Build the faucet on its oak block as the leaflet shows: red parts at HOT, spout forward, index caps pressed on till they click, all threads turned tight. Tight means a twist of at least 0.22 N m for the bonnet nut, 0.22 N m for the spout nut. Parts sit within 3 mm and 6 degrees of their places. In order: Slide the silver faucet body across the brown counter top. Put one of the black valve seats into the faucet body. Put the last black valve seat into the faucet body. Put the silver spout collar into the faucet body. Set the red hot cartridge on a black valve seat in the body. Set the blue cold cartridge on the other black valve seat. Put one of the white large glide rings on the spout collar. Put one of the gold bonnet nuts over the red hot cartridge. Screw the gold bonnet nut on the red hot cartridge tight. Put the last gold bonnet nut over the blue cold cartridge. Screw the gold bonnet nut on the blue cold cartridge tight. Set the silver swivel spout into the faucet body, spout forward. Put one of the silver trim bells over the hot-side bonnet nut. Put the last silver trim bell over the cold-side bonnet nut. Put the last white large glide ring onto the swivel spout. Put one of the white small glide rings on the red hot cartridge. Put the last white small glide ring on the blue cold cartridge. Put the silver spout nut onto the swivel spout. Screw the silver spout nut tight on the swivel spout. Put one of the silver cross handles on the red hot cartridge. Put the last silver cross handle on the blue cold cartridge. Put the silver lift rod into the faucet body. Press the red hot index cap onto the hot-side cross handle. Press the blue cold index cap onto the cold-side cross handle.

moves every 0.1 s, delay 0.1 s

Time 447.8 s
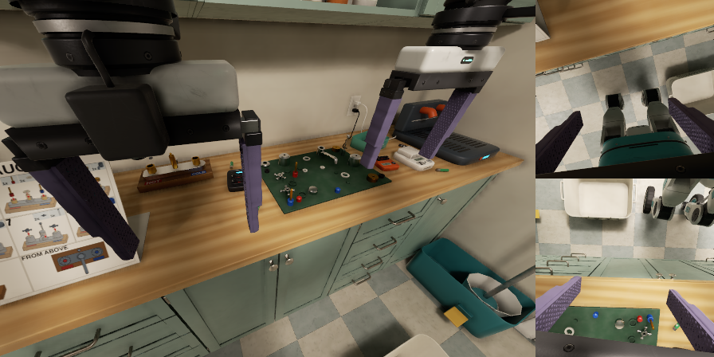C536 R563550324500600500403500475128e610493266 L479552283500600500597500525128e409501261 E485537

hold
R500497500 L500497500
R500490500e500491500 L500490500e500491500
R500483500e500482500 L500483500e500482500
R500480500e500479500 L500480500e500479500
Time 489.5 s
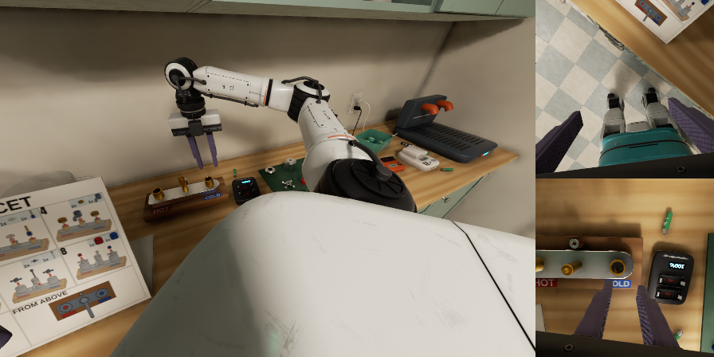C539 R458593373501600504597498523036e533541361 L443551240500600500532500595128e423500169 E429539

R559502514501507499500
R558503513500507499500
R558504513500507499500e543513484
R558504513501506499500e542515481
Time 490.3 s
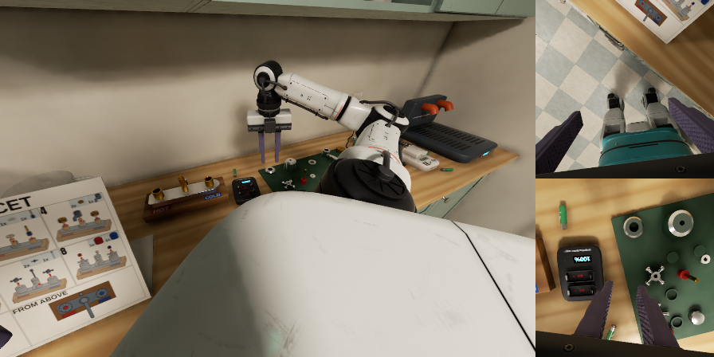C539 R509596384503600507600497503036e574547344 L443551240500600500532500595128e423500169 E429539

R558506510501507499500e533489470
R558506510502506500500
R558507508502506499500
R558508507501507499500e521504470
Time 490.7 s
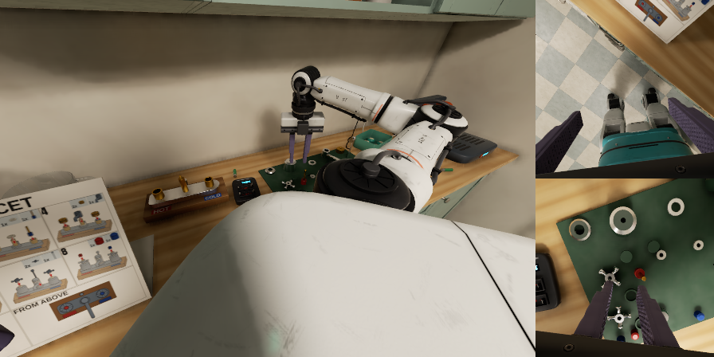C539 R535599388504600508600497493036e587545330 L443552240500600500532500595128e423500169 E429539

R558509507501507500500
R558510506501507500500
R558510505502507499500e513502476
R557511505502507499500e510507479
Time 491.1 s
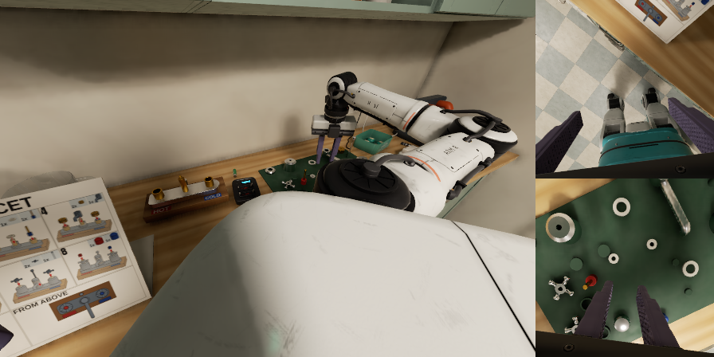C539 R558602391504599509599497483036e593546321 L443552240500600500532500595128e423500169 E429539

R557511505502506500500e508507482
R558511504502506500500e506504486
R558511503501507499500e504504490
R558511504502507499500
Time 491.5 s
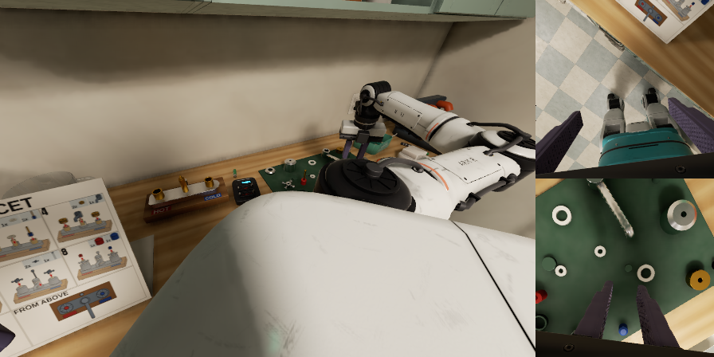C539 R587608393505599511596498472036e597549312 L443552240500600500532500595128e423500169 E429539

R557511505502507500500
R557511504502507500500
R557511504502506499500e497506506
R553511504502506499500
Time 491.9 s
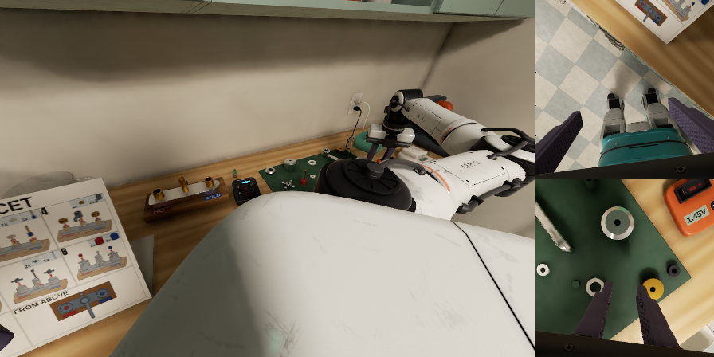C539 R609612394506599512593499463036e597550311 L443552240500600500532500595128e423500169 E429539

R546512505502505500500
R532514504501504499500
R517514503
R506509502
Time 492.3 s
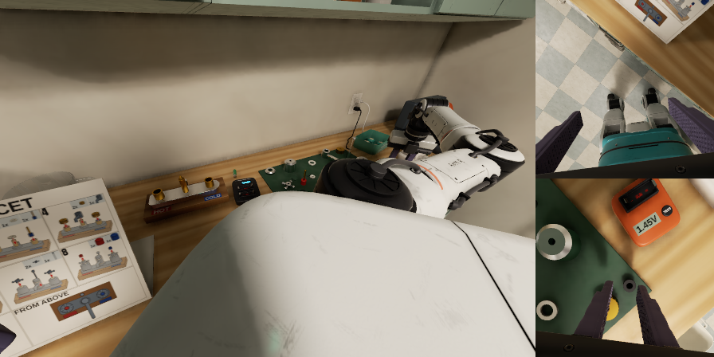C539 R630619395507599513590500456036e594553318 L443552240500600500532500595128e423500169 E429539

hold
hold
hold
R500506501501501500500
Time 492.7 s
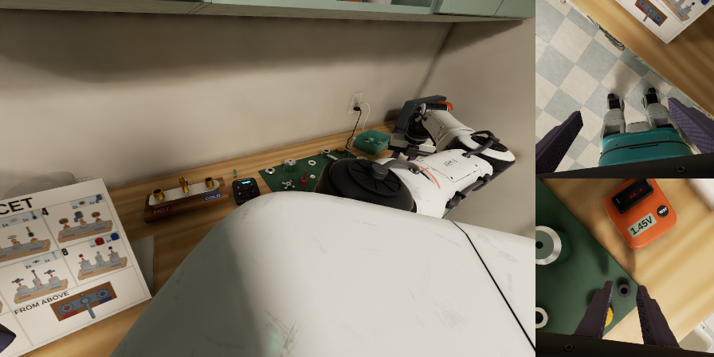C539 R631621396508599514590499456036e594553318 L443552240500600500532500595128e423500169 E429539

R500511501
R500511501
R500509501
R500505500
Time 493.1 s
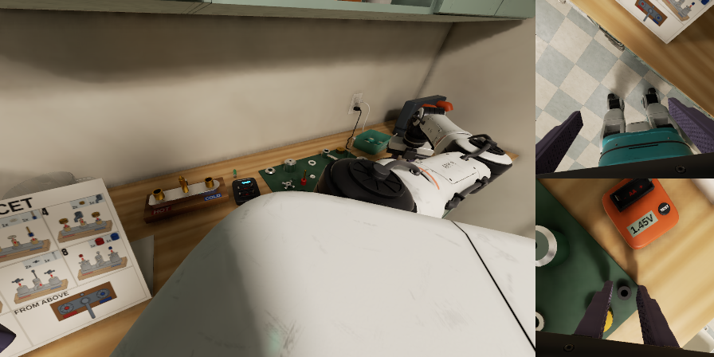C539 R631625396508599514589500455036e593555318 L443552240500600500532500595128e423500169 E429539

hold
hold
R500500500500500500464
hold
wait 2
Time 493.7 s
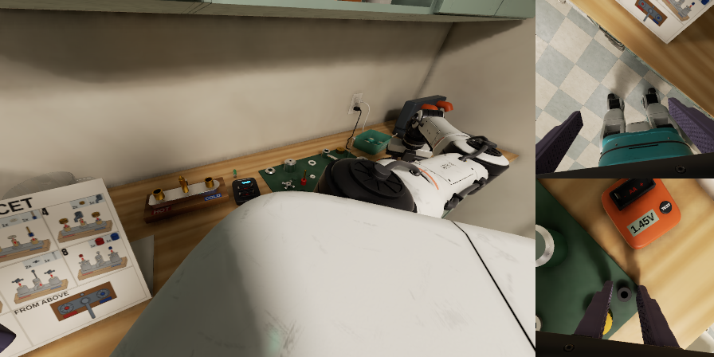C539 R631626396508599514589500455036e593555318 L443552240500600500532500595128e423500169 E429539

hold
hold
hold
hold
R497488500
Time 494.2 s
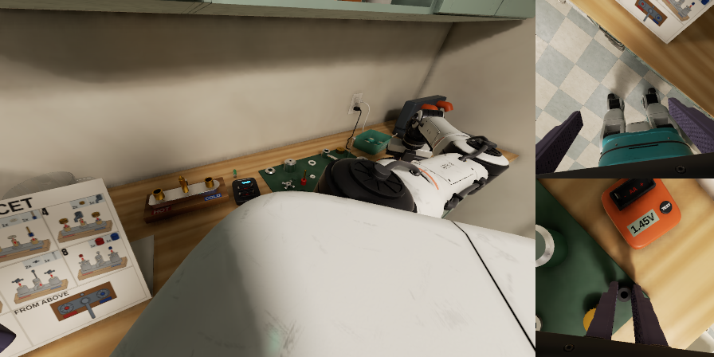C539 R631626396508599514589500455021e593555318 L443552240500600500532500595128e423500169 E429539

R491477500
R476473498500499500500
R460475498500498501500e508495482
R449481499500497501500
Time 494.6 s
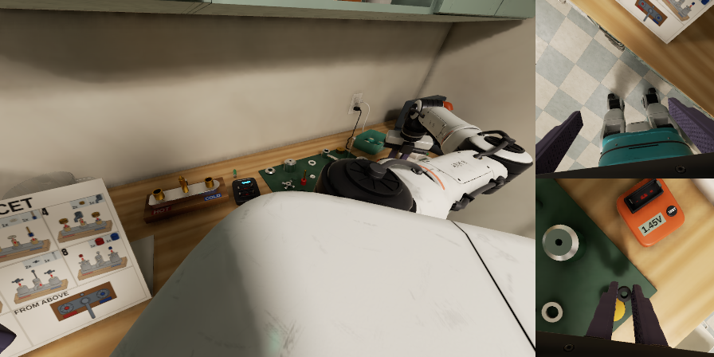C539 R623616396508599515590499456021e596552315 L443552240500600500532500595128e423500169 E429539

R443487499499497501500
R440489498499497501500
R440489498500497501500e500499501
R440489498500497501500e498499506
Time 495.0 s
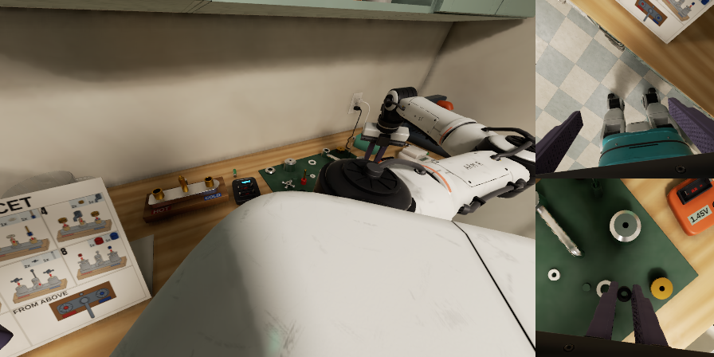C539 R595609395507599515592499461021e598549310 L443551240500600500532500595128e423500169 E429539

R440490498499497501500e496497511
R440490498499497501500e494498515
R439491498500497501500
R440492497500497501500
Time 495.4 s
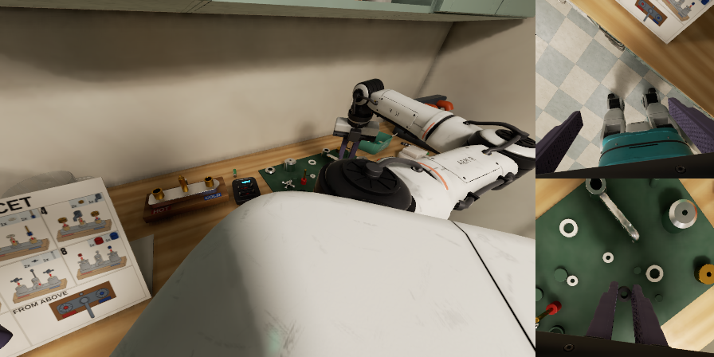C539 R572605394506599516593500464021e596548314 L443551240500600500532500595128e423500169 E429539

R440493495499497501500e488496524
R440493495499497501500e485498527
R440494495500497500500e482498529
R440495494500497500500e479498530
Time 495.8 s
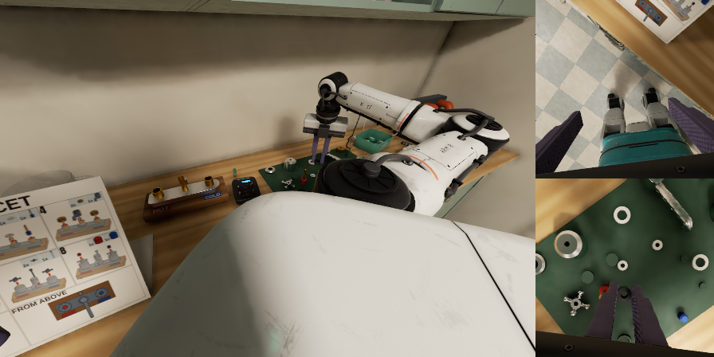C539 R542601392506599515595499469021e589545327 L443551240500600500532500595128e423500169 E429539

R441496493500497501500e476498531
R441497493500497501500e473497531
R440498492500497500500e469498531
R440499491500497500500e465499531
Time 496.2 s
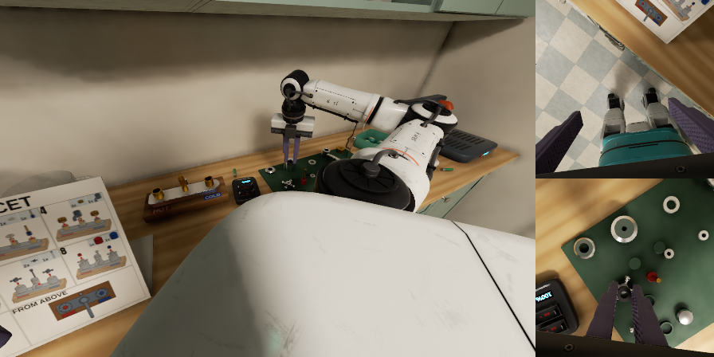C539 R516600388505599516596499473021e577545341 L443551240500600500532500595128e423500169 E429539

R441500491500497501500
R441501490500497501500
R441501490500497501500
R441502490500497500500
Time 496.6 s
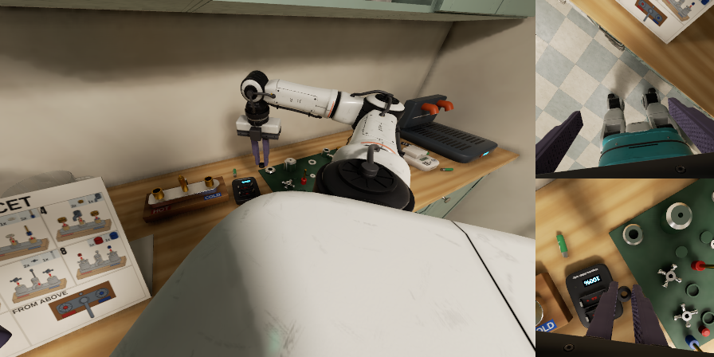C539 R489600384504599516597499478021e558544354 L443551240500600500532500595128e423500169 E429539

R441502489500497500500
R441502489500496501500
R441502489501497501500
R444502490501497501500e450498506 Le500499500
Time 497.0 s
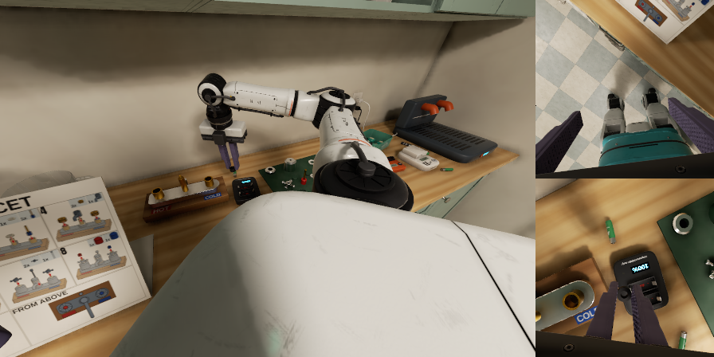C539 R463601379504599516598499482021e534545361 L443551240500600500532500595128e423500169 E429539

R450504491
R466508494500498501500
R482513497
R493508500
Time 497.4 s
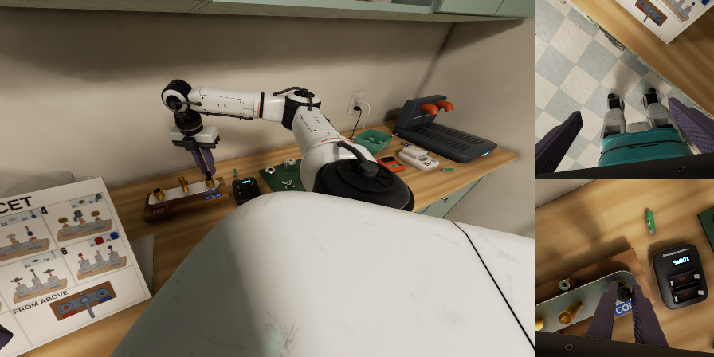C539 R448604376504599516599499485021e521544361 L443552240500600500532500595128e423500169 E429539

R498502500
hold
R501500500
R501501500
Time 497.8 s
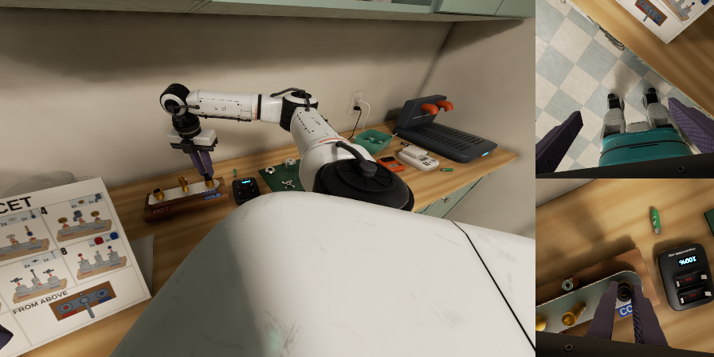C539 R447605376503599516599500485021e520545361 L443551240500600500532500595128e423500169 E429539

R501504500
R500506500
R500507500
R500506500
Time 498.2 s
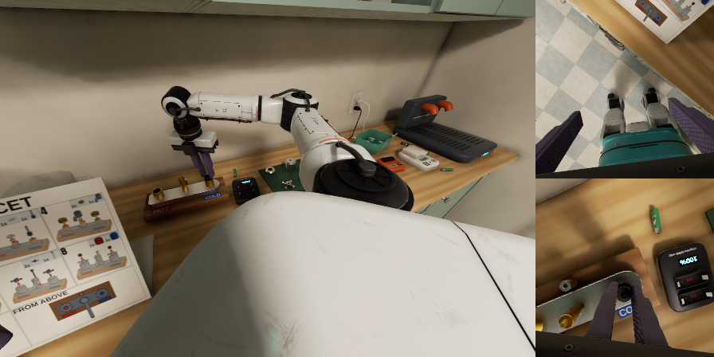C539 R447607376503599516599500485021e520545361 L443551240500600500532500595128e423500169 E429539

R500504500
hold
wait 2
R500500500500500500511
hold
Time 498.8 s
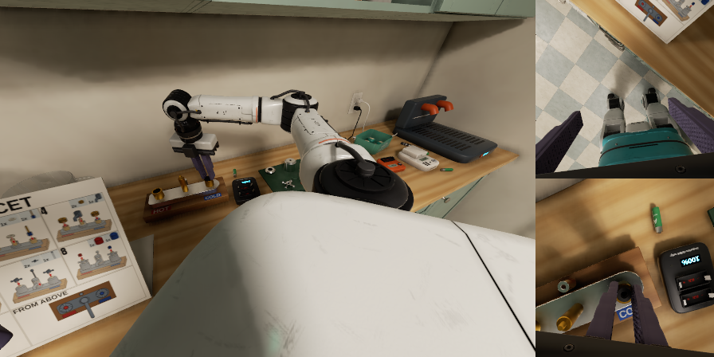C539 R447608376503599516599500485021e520546361 L443551240500600500532500595128e423500169 E429539

hold
hold
hold
hold
